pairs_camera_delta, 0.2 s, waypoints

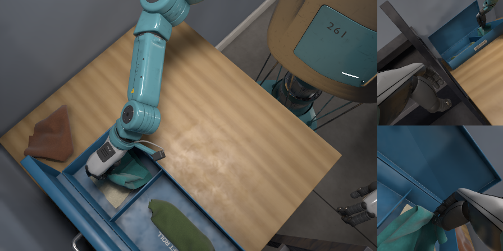R -220 123 827, -20 41 89, -80 46 -39, 0, tips 16 37 124, 22 52 126, 4 51 126. L 383 185 751, -25 32 91, 69 -60 40, 41, tips 15 -19 124, 21 -75 125, 4 -75 125. Base. Camera 1773, 1 -29 -96

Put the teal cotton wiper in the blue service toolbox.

R: position x=-6 y=+7 z=+7 rotation rx=+0.2 ry=-0.1 rz=-0.7 thumb thumb_x=+1 thumb_y=+17 thumb_z=-6 index index_x=-2 index_y=-12 index_z=-5 middle middle_x=+1 middle_y=-5 middle_z=-3 | L: position x=+0 y=+0 z=+0 grip=+1 thumb thumb_x=+0 thumb_y=+0 thumb_z=+0 index index_x=+0 index_y=+0 index_z=+0 middle middle_x=+0 middle_y=+0 middle_z=+0 | base forward=+0 left=+0 turn_left=+0.0
